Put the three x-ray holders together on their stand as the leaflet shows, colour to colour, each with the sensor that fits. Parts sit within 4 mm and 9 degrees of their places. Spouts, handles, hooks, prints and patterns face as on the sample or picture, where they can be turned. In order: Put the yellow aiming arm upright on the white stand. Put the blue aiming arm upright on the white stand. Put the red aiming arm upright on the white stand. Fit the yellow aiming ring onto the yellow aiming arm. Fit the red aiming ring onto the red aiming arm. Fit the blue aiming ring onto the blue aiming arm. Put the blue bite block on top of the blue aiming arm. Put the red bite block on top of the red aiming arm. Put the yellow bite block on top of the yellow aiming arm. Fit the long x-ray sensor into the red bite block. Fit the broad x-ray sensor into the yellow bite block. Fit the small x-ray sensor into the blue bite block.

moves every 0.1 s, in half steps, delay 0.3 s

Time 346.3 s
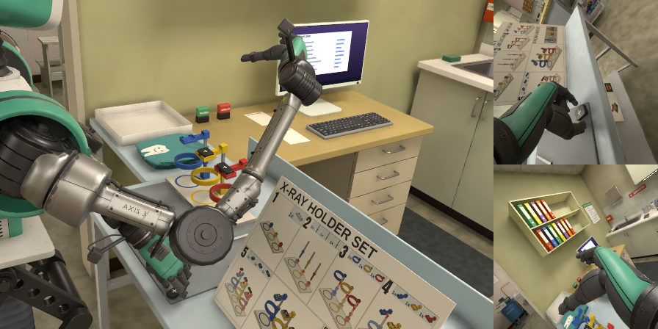C527 R513569521435517574569472567096t515488623i521606624m504606625r487607622l472604602e489621415 L472695468523594527420502559022t515479624i515427625m506457574r490460566l478461560e400646543

Lt500495500i499504500
hold
Li500504500
Lt501495500i500505500
hold
Lt501495500i500505500
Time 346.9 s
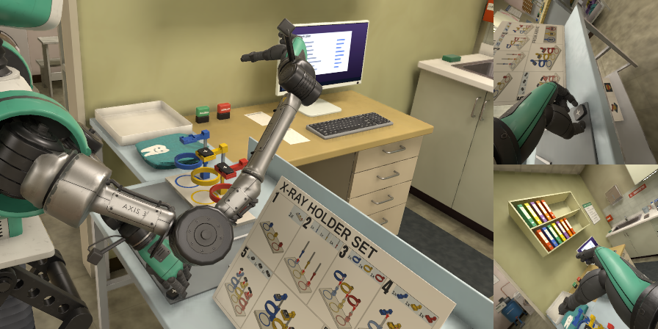C527 R513569521435517574569472567096t515488623i521606624m504606625r487607622l472604602e489621415 L472695467522594527420502559019t514477624i515429625m506457574r490460566l478461560e399646542

Lt501494500i500505500
Lt501494500i500505500
Lt501493499i500505500
Lt501495499i500501500
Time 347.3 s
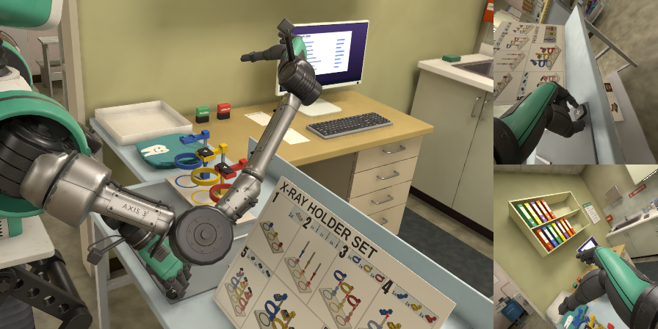C527 R513569521435517574569472567096t515488623i521606624m504606625r487607622l472604602e489621415 L472695467522594527420502559015t514475625i515434625m506457574r490460566l478461560e399646542

Lt502493498i501505498m500500499r500500499l501500499
Lt502493498i501506498m500500497r500500497l501500497
Lt502492498
Lm500500497r500500497l500500497
